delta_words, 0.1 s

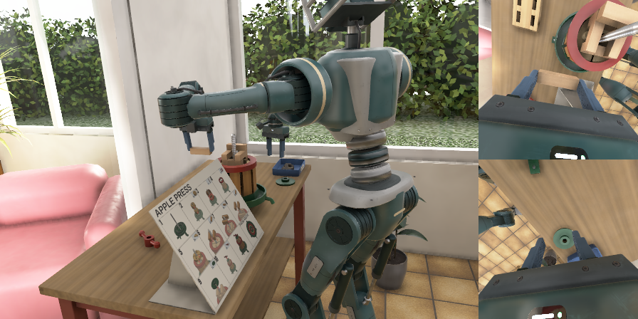R 125 490 1603, -4 100 -5, -74 1 67, 54. L -159 363 1320, 6 98 19, 94 1 -33, 75. Base. Camera 648, -2 30 95, 100 6 0

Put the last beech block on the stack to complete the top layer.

R right 20 down 40 away 26 tipaway 1 cw 4 tipright 1 L right 47 up 7 away 21 tipaway 0 close 10 B500500500
